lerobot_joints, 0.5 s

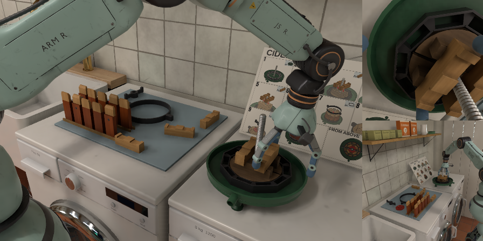R joints 39 48 70 10 63 -133, 479 -364 108, -1 13 -99, 1 99 13, 124, tips 0 -73 147, 60 34 147, -59 34 148. Torso joints 313. Base. Camera -161 -502 523, 74 49 -46, 55 -83 1
{"j1.pos": 39.2, "j2.pos": 48.4, "j3.pos": 70.2, "j4.pos": 9.5, "j5.pos": 63.0, "j6.pos": -133.3, "grip.pos": 87, "thumb_x.pos": 0.0, "thumb_y.pos": -73.0, "thumb_z.pos": 146.7, "index_x.pos": 59.7, "index_y.pos": 34.0, "index_z.pos": 147.3, "middle_x.pos": -59.4, "middle_y.pos": 33.7, "middle_z.pos": 147.5, "t1.pos": 312.6, "forward.pos": 0.0, "left.pos": 0.0, "turn_left.pos": 0.0}

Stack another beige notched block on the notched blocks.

{"j1.pos": 39.4, "j2.pos": 46.9, "j3.pos": 69.7, "j4.pos": 9.4, "j5.pos": 64.9, "j6.pos": -133.1, "grip.pos": 89, "thumb_x.pos": 0.0, "thumb_y.pos": -71.5, "thumb_z.pos": 146.7, "index_x.pos": 62.0, "index_y.pos": 35.8, "index_z.pos": 147.0, "middle_x.pos": -61.2, "middle_y.pos": 35.2, "middle_z.pos": 146.8, "t1.pos": 312.6, "forward.pos": 0.0, "left.pos": 0.0, "turn_left.pos": 0.0}
